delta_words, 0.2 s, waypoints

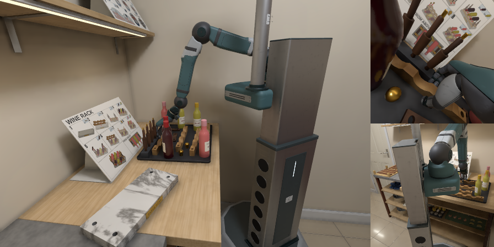R -149 437 1002, 0 100 0, -99 0 15, 35, tips 15 22 124, 21 72 125, 4 72 126. Base. Camera 462, -1 34 94, 100 4 0

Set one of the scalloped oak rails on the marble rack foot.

R right 0 tipaway 0 close 19t501517496i500489498m500493498 B500500500
